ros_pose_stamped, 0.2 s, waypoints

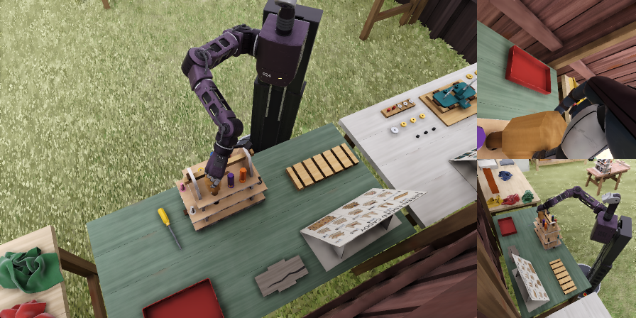R 645 -61 350, 9 -28 -95, 99 16 5, 33, tips 12 8 104, 12 68 105, 5 38 52, -8 36 47, -18 35 42. Base. Camera 1057 163 1300, -47 -16 -87, -34 94 1
pose: {position: {x: 0.6454, y: -0.0614, z: 0.3502}, orientation: {x: 0.642, y: 0.751, z: -0.078, w: 0.130}}
gripper: {position: 0.0330}
thumb: {thumb_x: 0.0124, thumb_y: 0.0076, thumb_z: 0.1045}
index: {index_x: 0.0122, index_y: 0.0684, index_z: 0.1051}
middle: {middle_x: 0.0052, middle_y: 0.0379, middle_z: 0.0524}
ring: {ring_x: -0.0084, ring_y: 0.0358, ring_z: 0.0466}
little: {little_x: -0.0182, little_y: 0.0347, little_z: 0.0424}
base: {forward: 0.0000, left: 0.0000, turn_left: 0.000}

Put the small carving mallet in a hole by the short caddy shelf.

pose: {position: {x: 0.6453, y: -0.0612, z: 0.3294}, orientation: {x: 0.642, y: 0.752, z: -0.078, w: 0.130}}
gripper: {position: 0.0175}
thumb: {thumb_x: 0.0137, thumb_y: 0.0244, thumb_z: 0.1024}
index: {index_x: 0.0141, index_y: 0.0531, index_z: 0.1031}
middle: {middle_x: 0.0052, middle_y: 0.0378, middle_z: 0.0524}
ring: {ring_x: -0.0086, ring_y: 0.0351, ring_z: 0.0472}
little: {little_x: -0.0176, little_y: 0.0338, little_z: 0.0433}
base: {forward: -0.0004, left: 0.0002, turn_left: 0.000}
